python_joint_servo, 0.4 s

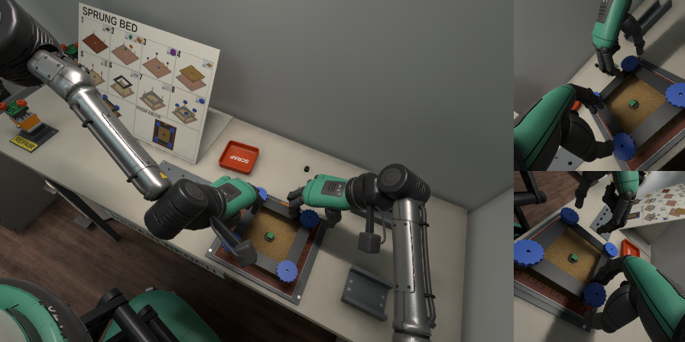R joints 83 41 -70 73 112 -86 -73, 537 -157 60, 1 0 -100, -24 97 0, 54, tips 15 12 124, 23 82 125, 6 81 125, -10 40 66, -21 39 59. L joints 121 15 -106 116 70 -80 106, 420 -55 92, 0 0 -100, -100 -4 0, 54, tips 15 -12 124, 24 -81 125, 6 -82 125, -10 -40 66, -21 -39 60. Torso joints 251. Base. Camera 257 -211 603, 45 34 -83, 65 -76 4
right.servo_j([1.441, 0.716, -1.216, 1.282, 1.953, -1.505, -1.276])
right.gripper.move(0.054)
right.move_thumb(0.015, 0.012, 0.124)
right.move_index(0.023, 0.082, 0.125)
right.move_middle(0.006, 0.081, 0.125)
right.move_ring(-0.010, 0.040, 0.066)
right.move_little(-0.021, 0.039, 0.059)
left.servo_j([2.114, 0.269, -1.858, 2.026, 1.227, -1.388, 1.852])
left.gripper.move(0.054)
left.move_thumb(0.015, -0.012, 0.124)
left.move_index(0.024, -0.081, 0.125)
left.move_middle(0.006, -0.082, 0.125)
left.move_ring(-0.010, -0.040, 0.066)
left.move_little(-0.021, -0.039, 0.060)
torso.move(0.251)
base.move(0.000, 0.000, 0.000)

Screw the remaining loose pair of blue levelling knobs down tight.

right.servo_j([1.440, 0.716, -1.215, 1.282, 1.953, -1.504, -1.277])
left.servo_j([2.098, 0.134, -1.835, 1.967, 1.326, -1.585, 2.161])
left.gripper.move(0.055)
left.move_index(0.024, -0.082, 0.125)
left.move_little(-0.021, -0.040, 0.060)
base.move(0.000, 0.000, 0.001)
